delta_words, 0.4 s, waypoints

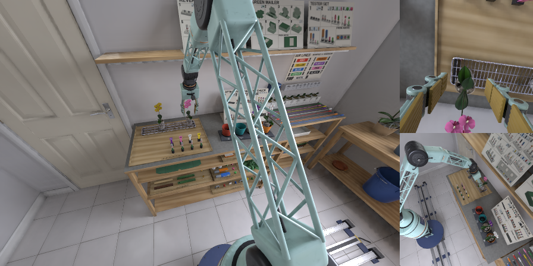R -81 560 920, -6 97 25, -97 0 -24, 78. Camera 744, 0 65 76, 100 0 0

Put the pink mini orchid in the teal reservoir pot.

R left 13 down 65 away 46 tipaway 0
